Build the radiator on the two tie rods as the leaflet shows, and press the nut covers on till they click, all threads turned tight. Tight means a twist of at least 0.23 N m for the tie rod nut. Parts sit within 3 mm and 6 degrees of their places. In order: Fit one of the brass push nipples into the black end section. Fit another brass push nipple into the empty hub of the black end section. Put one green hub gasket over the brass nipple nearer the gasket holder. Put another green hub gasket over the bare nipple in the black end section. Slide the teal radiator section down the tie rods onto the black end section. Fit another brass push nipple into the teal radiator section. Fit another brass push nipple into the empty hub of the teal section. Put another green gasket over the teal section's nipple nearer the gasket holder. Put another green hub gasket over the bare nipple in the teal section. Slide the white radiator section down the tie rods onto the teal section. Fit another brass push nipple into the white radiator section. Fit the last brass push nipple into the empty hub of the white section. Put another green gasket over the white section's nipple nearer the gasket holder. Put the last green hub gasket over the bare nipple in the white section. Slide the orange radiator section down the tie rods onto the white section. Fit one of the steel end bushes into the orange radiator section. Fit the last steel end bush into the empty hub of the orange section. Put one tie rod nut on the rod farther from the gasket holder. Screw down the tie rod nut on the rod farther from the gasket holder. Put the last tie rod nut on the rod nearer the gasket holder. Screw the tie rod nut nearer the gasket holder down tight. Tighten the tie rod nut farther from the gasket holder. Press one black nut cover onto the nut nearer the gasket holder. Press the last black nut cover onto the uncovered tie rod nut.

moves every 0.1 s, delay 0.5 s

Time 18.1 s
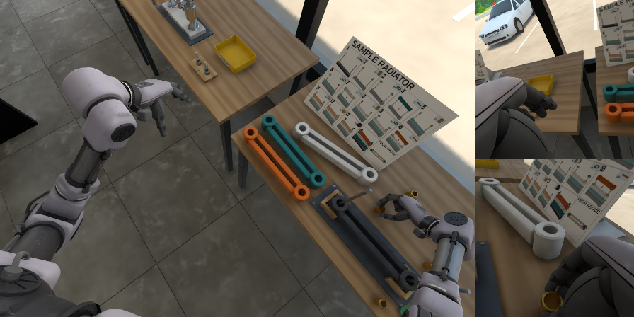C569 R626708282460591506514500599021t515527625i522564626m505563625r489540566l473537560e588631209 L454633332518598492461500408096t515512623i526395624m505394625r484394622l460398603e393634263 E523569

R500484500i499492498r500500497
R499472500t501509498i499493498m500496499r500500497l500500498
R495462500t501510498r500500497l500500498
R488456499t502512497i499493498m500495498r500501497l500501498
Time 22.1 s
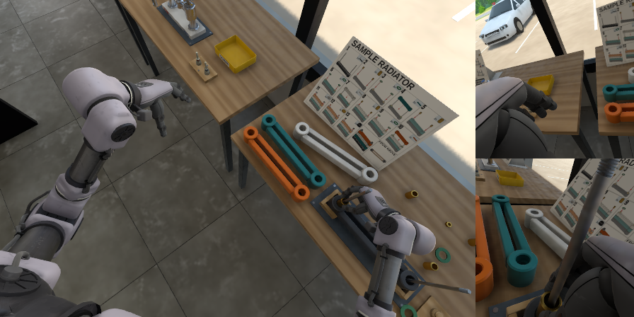C569 R587693286464593508514497599018t515529624i522563626m505562625r488542556l472540551e561648189 L454633332518598492461500408096t515512623i526395624m505394625r484394622l460398603e393634263 E523569

Rt501513497i499492498m500495498
Rt501510497i500494498m500496498
Rt500503499i500498499m500499499
R500499500t500499500i500501500m500501500
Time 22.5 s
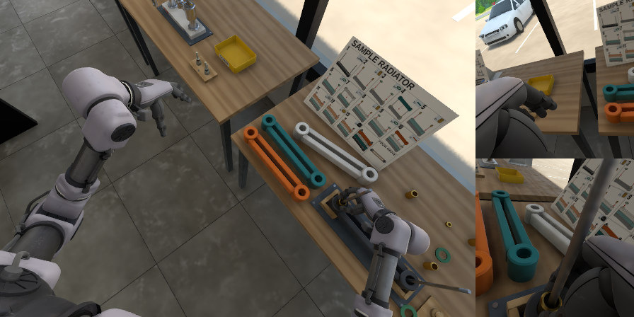C569 R587697286464593508514497599019t515529624i522563625m505562625r488543556l472540551e560649189 L454633332518598492461500408096t515512623i526395624m505394625r484394622l460398603e393634263 E523569

R500498500
R501497500t500499500i500501500m500501500
R502493499i500501500m500501500
R504487499t501497500i500503500m500503500
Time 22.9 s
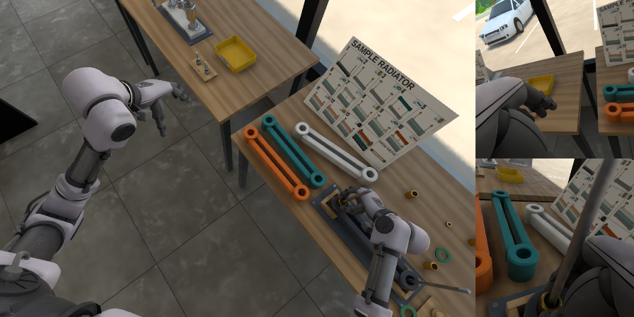C569 R587697286465593508514497599019t514529624i522563625m505562625r488543556l472540551e560649189 L454633332518598492461500408096t515512623i526395624m505394625r484394622l460398603e393634263 E523569

R514480498t501494500i501507500m500508500r500499503l500499502
R525475496500499500500t501500500i500502500m500503500r500498506l501498505
R534478492499494501500t500498500i500503500m500504500r500497507l501498506
R536484489499489502500t500496500i500505500m500505500r500498506l500499505
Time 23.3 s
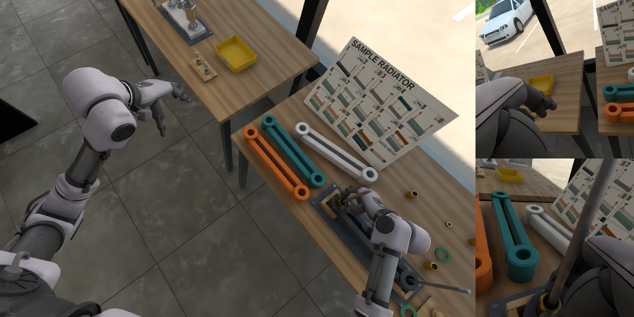C569 R587696286465593508514497599022t514527624i522564626m505563625r488543556l472540551e560649189 L454633332518598492461500408096t515512623i526395624m505394625r484394622l460398603e393634263 E523569

R532492488499485502500r500499504l500499503
R526498487499483502500
R522501487499483502500l500500501
R522500487499483502500r500500501l500500501
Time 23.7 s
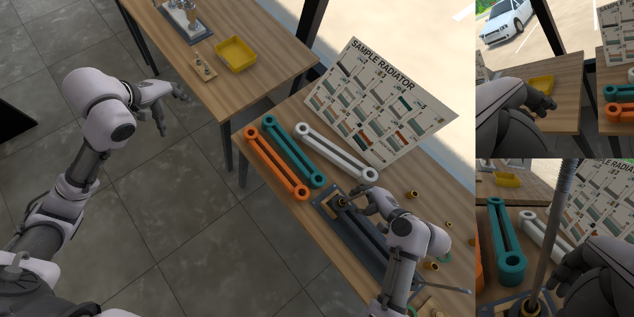C569 R596687284464593506511498599030t515524624i522569626m505569625r489541561l473538556e571645187 L454633332518598492461500408096t515512623i526395624m505394625r484394622l460398603e393634263 E523569

R519499489499485501500
R515500492499488501500
R507501496499494501500
hold
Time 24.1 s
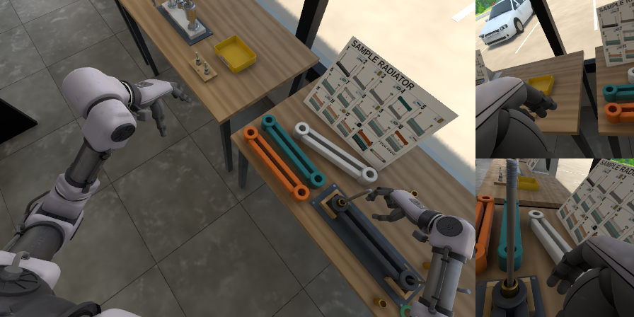C569 R608685279461592496488499599040t515519624i523574626m505574625r489540565l473538559e585637191 L454633332518598492461500408096t515512623i526395624m505394625r484394622l460398603e393634263 E523569

hold
R500500500
hold
hold
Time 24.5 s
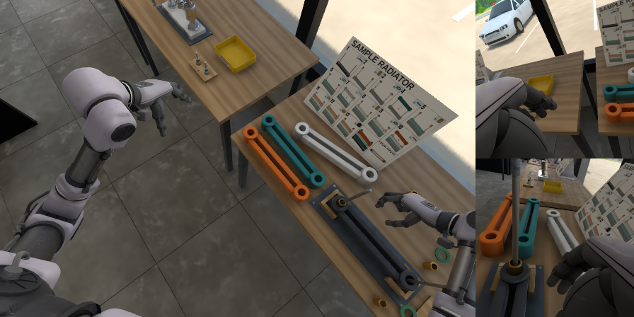C569 R614685275461591489472500596040t515519624i523574626m505574625r489540566l473538559e589633196 L454633332518598492461500408096t515512623i526395624m505394625r484394622l460398603e393634263 E523569

R501500500
hold
R501500500
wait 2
B500499499
B502492496
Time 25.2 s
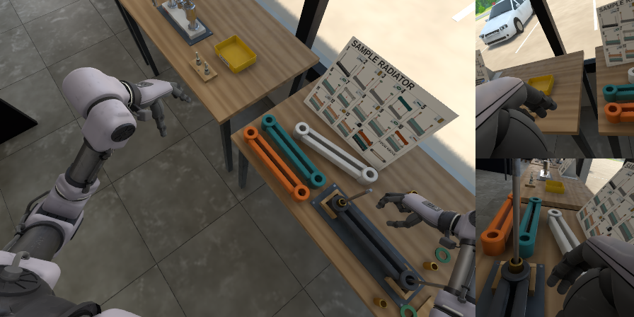C569 R614685275461591488472500596040t515519624i523574626m505574625r489540566l473538559e590632197 L454633332518598492461500408096t515512623i526395624m505394625r484394622l460398603e393634263 E523569

B504480490
B507465482
B510452475
B512442471
B513438469
R501500499500499500500 B512439469
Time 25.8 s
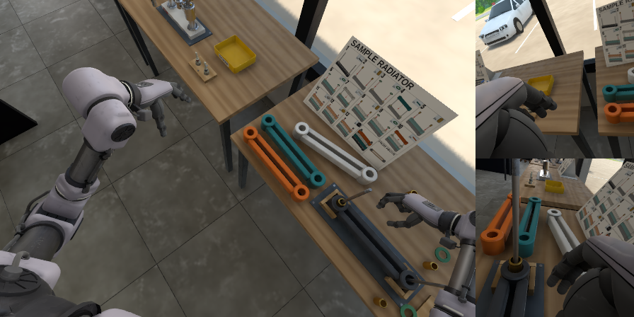C569 R614685275461591488472500596040t515519624i523574626m505574625r489540566l473538559e590632197 L454632333518598492461500408096t515512623i526395624m505394625r484394622l460398603e393634263 E523569

B511444471
R498501500500500500500 B509452475
B507464481
B505477488
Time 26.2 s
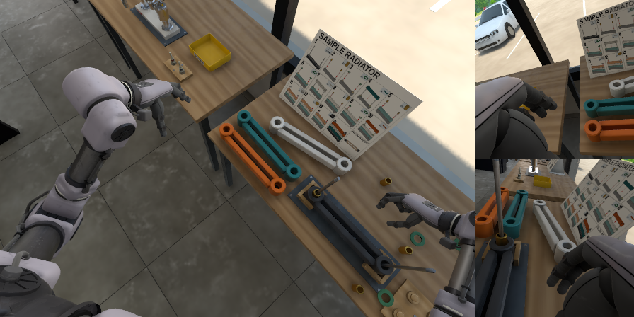C568 R614685275461591489472500596040t515519624i523574626m505574625r489540566l473538560e593632195 L454633333518598492461500408096t515512623i526395624m505394625r484394622l460398603e397634263 E523569

hold
hold
hold
hold
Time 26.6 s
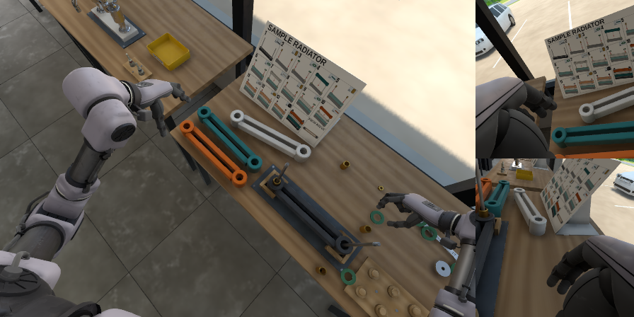C569 R615685275461591488471500596040t515519624i523574626m505574625r489540566l473538560e591632196 L454633332518598492461500408096t515512623i526395624m505394625r484394622l460398603e395634263 E523569

hold
hold
hold
R494505494
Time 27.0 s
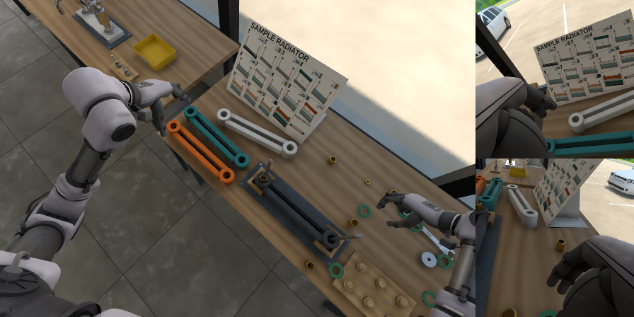C569 R614685275461591488471500596040t515519624i523574626m505574625r489540566l473538560e590632197 L454633332518598492461500408096t515512623i526395624m505394625r484394622l460398603e393634263 E523569

R487511488
R479518481
R477520479
R480518482
